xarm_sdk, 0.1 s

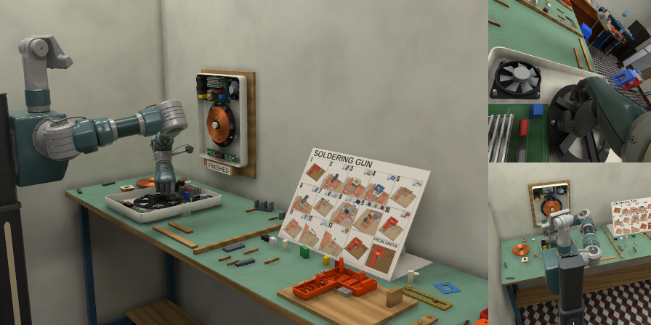R 477 -78 27, 3 -6 -100, -48 -88 4, 13, tips 18 27 106, 19 65 108, 7 44 65, -10 42 57, -22 41 51. Base. Camera -513 -1762 605, 60 77 -22, 78 -62 -1
arm.set_servo_cartesian([476.9, -77.6, 27.3, 177.8, -2.9, -28.8])
arm.set_gripper_position(112)
arm.move_thumb(18.4, 27.0, 106.4)
arm.move_index(18.8, 65.5, 107.5)
arm.move_middle(6.8, 43.9, 64.7)
arm.move_ring(-9.7, 41.7, 57.4)
arm.move_little(-22.1, 41.3, 51.3)
base.move(0.0, 0.0, 0.0)

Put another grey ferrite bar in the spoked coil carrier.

arm.set_servo_cartesian([477.3, -77.6, 27.3, 177.8, -2.9, -28.8])
arm.set_gripper_position(126)
arm.move_thumb(17.4, 26.0, 106.4)
arm.move_index(18.0, 66.6, 107.5)
arm.move_middle(6.8, 42.9, 71.7)
arm.move_ring(-9.8, 40.7, 64.5)
arm.move_little(-21.0, 39.9, 55.7)
base.move(0.1, 0.0, 0.0)
